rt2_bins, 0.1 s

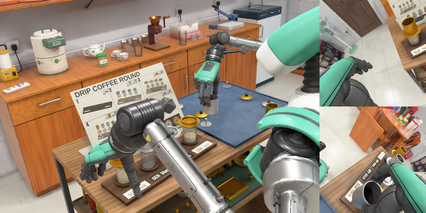R 433 -120 189, -1 0 -100, -3 100 0, 46, tips 15 15 125, 24 77 126, 6 77 125, -10 42 56, -22 41 51. L 350 447 243, 0 0 -100, -100 1 0, 96, tips 15 12 123, 21 -106 124, 4 -106 125, -13 -107 122, -28 -104 102. Base. Camera -84 818 685, 56 -70 -43, -80 -60 -7

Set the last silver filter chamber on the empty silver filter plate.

0 137 145 127 128 128 128 172 128 128 128 128 128 128 128 128 128 128 128 128 128 128 128 128 128 128 128 128 128 0 128 128 128 128 128 128 128 128 128 128 128 128 128 128 128 128 128 128
